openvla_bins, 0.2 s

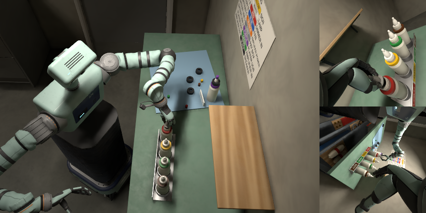R -309 387 1013, 76 60 24, 44 -75 50, 81, tips 13 -10 103, 18 89 104, 3 90 105. L 36 82 1265, 0 55 83, -76 -54 35, 13, tips 13 -26 105, 20 -52 105, 5 -52 105. Base. Camera 1306, 0 -55 -83

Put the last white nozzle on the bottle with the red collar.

128 128 128 128 128 128 255 128 128 128 128 128 128 128 128 128 128 131 131 128 128 128 1 128 128 128 128 128 128 128 128 128 128 128 128
